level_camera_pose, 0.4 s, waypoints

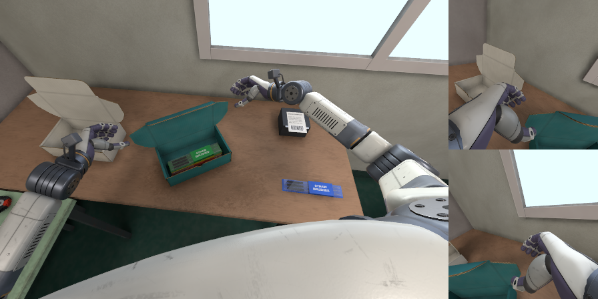R 44 494 551, -79 62 -5, -14 -10 99, 58, tips 15 10 124, 21 84 125, 4 83 125, -12 84 122, -27 83 111. L -337 492 367, 52 61 59, 69 10 -72, 59, tips 16 -10 125, 21 -83 126, 4 -84 126, -13 -84 122, -28 -86 109. Base. Head -14 57. Camera 718, 0 84 54, 100 0 0
R511623388421562495486490599058t500500500i500500500m500500500r500500500l500500500 L416623342552561559569510428059t500500500i500500500m500500500r500500500l500500500 B500500500 E500500

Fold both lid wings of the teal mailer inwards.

R508626388421562495486490599046t500506500i500493500m500493500r500493500l499503498 L418625344553561559569510428047t500494500i500506500m500507500r500507500l500509500
